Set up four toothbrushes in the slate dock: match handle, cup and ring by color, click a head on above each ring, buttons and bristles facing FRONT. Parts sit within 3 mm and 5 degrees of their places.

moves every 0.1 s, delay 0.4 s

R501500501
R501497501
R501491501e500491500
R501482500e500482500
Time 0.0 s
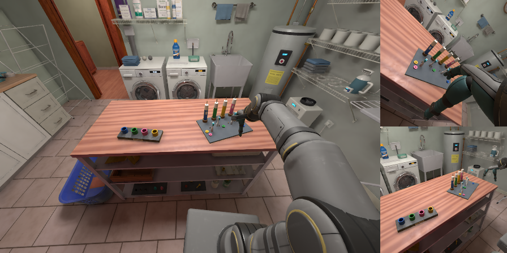C544 R556602355500600500509500600081t513490603i518589604m503590605e543550252

R500473500e500474500
R500466500e500471500
R500465501e500470500
R501466501e500470500
R501470500e500470500
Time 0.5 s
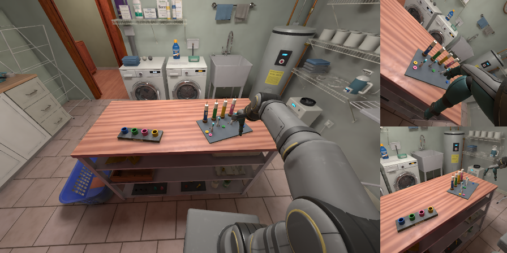C543 R557601360500600500509500600081t513490603i518589604m503590605e544551256

R501471500e500470500
R501473500e500470500
R500478501e500472500
Re500480501
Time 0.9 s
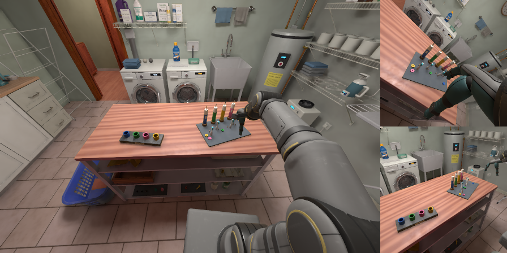C543 R554599358500600500509500600081t513490603i518589604m503590605e542550255

hold
hold
R501499500
hold
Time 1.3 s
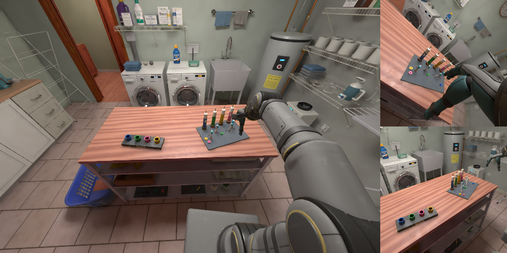C543 R556596355500600500509500600081t513490603i518589604m503590605e543546251

hold
hold
B501501500
B506504502
B516510505
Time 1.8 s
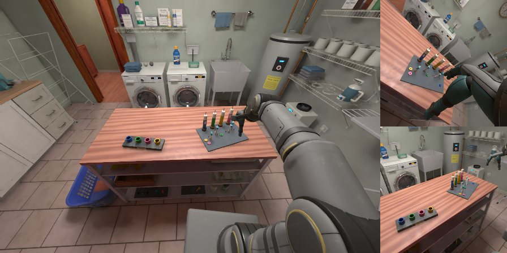C544 R555600357500600500509500600081t513490603i518589604m503590605e543548253

B527518508
B536525511
B544531513
B549535515
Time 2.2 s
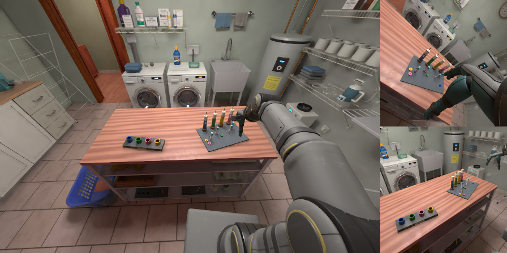C543 R554600358500600500508500600081t513490603i518589604m503590605e543548254

B553538516
B554538516
B554537516
B550535515
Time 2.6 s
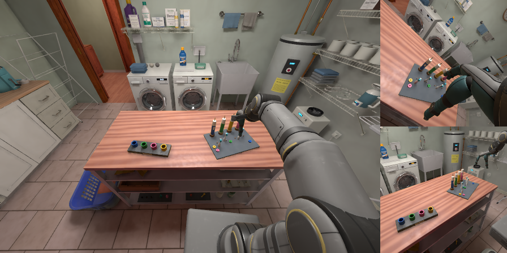C543 R554600359500600500509500600081t513490603i518589604m503590605e543549253

B544531513
B537526511
B528519508
B518512505
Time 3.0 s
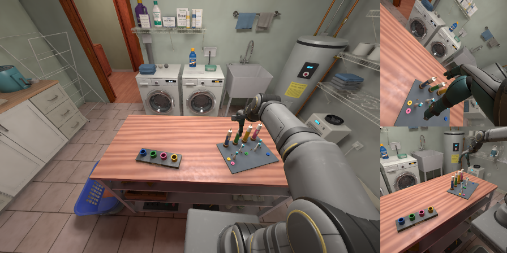C543 R552601358500600500509500600081t513490603i518589604m503590605e541550252

hold
hold
hold
hold
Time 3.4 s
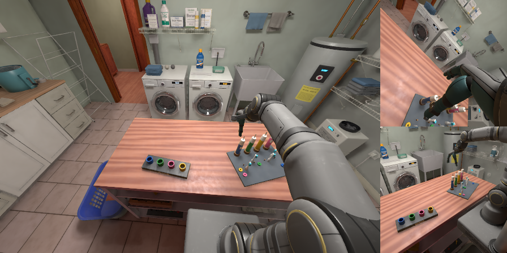C544 R553601358500600500508500600081t513490603i518589604m503590605e543550252

hold
hold
hold
Ri501500500m501500500
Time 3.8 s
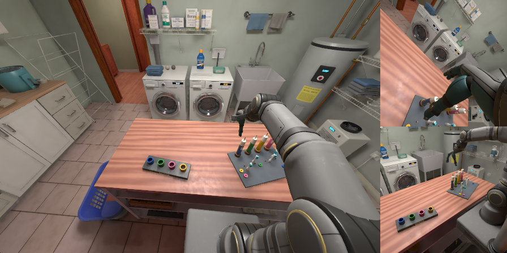C543 R554601357500600500508500600081t513490603i518589604m503590605e543550253

Ri502500500
Rm502500500
hold
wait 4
R501502501499500499500
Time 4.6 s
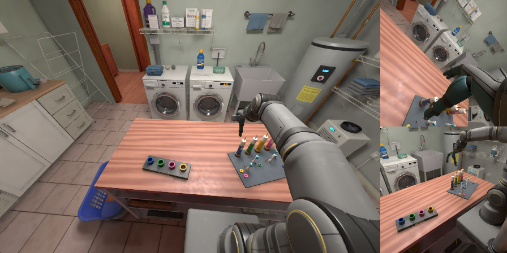C544 R553602355500600500509500600081t513490603i520589604m506590605e541551251

R503505503498498498500
R505512506497497496500
R508519510495495494500
R511527513493493492500
R514534515491490492500
R517540515490488493500
R520544515490487496500e515506537
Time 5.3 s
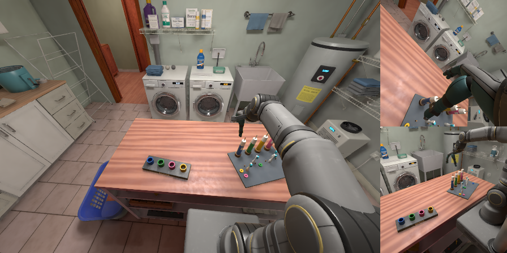C544 R554605356503600498507502600081t513490603i520589604m506590605e541551253

R522546515492486499500e525508536
R524544515494485502500e536511532
R526541515497485506500e547513527
R526531514501486508500e550515518
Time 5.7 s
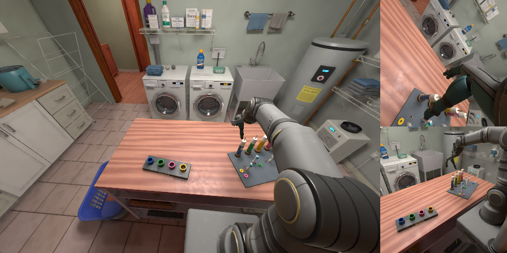C544 R558615359511599490498511599081t513490603i520589604m506590605e541551261

R524519512505488509500e549515508
R524508510508490509500e546515500
R523500509509492509500e542514495
R522494508510494507500e535512492
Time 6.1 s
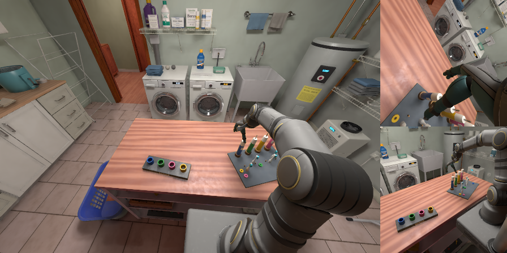C544 R565628363512598484483518597081t513490603i520589604m506590605e549554272

R519492506509496506500e528510491
R514492504507497504500e519507492
Re511505494
R504497501
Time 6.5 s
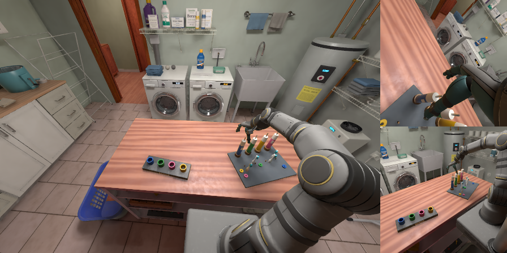C544 R572631367504600492471509595081t513490603i520589604m506590605e563558273

hold
hold
hold
R501505501501500500500t500503501i500494501m500496500
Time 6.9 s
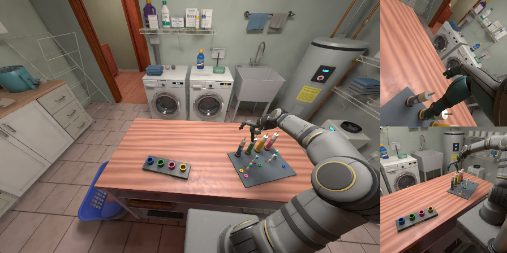C544 R575629368500600499468501595081t513490603i520589604m506590605e570561271

R501511502t500509501i500488501m500491500
R502517502t500511501i500486501m500488500
R501520501t500512500i500489500m500488500
R501521501t500511500i500489500m500488500
R501521500t500511500i500490500m500488500
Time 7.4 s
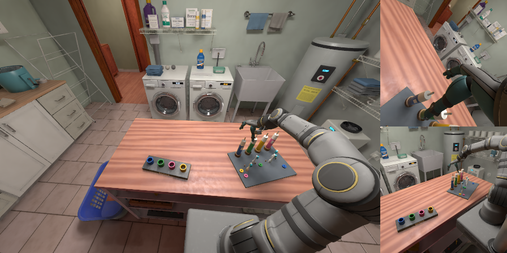C544 R576629368500600500468500595081t513490603i520587605m506589605e571561271

R500521500t500502500i501500500m500499500
R500521500t500506500i500499500m500498500
R500521500t500503500i500497500m500495500
R500520501t500504500m500495500
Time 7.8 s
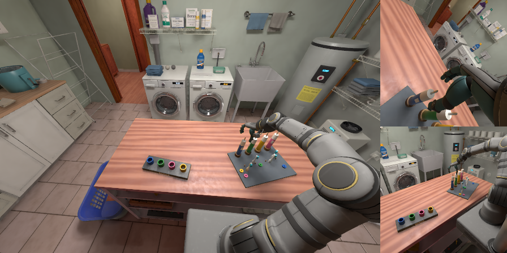C544 R576635369500600500468500595055t513504605i520571606m505574605e573563272

R500520500t500504500m500496500
R500519500t500504499i500498499m500498499
R500515500t500501500i500497500m500498500
Rt500504500i500495500m500495500
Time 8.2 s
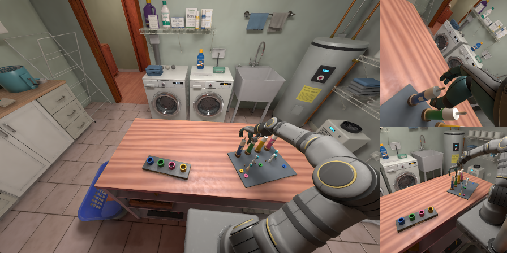C544 R576641369500600500468500595043t513511605i520566606m505568605e575565273

Rt500504500
Rt500505500i500494500m500495500
Rt500504500i500495500m500495500
R501500500t500504500i500494500m500495500
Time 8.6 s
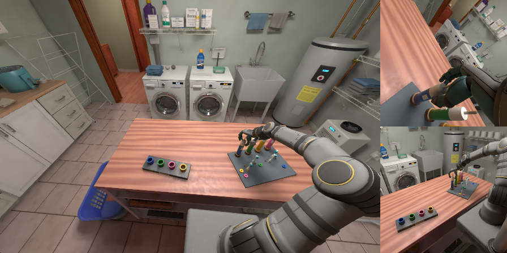C544 R576647369500600500468500595036t513515604i520563605m505563605e577567275

Rt500504500i500494500m500495500
Rt500501500i500499500m500499500
Rt500506499i500498499m500499499
Rm500499499
